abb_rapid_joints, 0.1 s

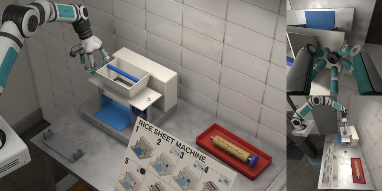R joints -29 55 67 -23 68 -9, 670 236 199, 7 -38 -92, 67 70 -24, 40, tips 0 -28 146, 26 -9 147, 17 23 147, -16 23 147, -26 -9 147. Torso joints 830. Base. Camera -195 -1190 1438, 47 60 -65, 78 -63 -3
MoveAbsJ [-29.1,54.6,66.8,-23.3,67.9,-8.5], vmax, fine, tool0;
g_MoveTo 40.2;
Set_thumb [0.0,-27.6,146.4];
Set_index [26.2,-8.7,146.8];
Set_middle [16.9,23.0,146.8];
Set_ring [-16.2,22.9,146.5];
Set_little [-26.5,-8.7,146.9];
Set_torso [829.8];
Set_base [0.0,0.0,0.0];

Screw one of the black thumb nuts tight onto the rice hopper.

MoveAbsJ [-29.2,54.5,67.0,-23.4,67.6,-34.4], vmax, fine, tool0;
g_MoveTo 40.4;
Set_thumb [0.0,-27.1,146.4];
Set_index [26.4,-8.8,146.8];
Set_middle [17.0,23.2,146.8];
Set_ring [-16.3,22.9,146.4];
Set_little [-26.3,-8.8,146.9];
Set_base [0.1,-0.2,0.0];
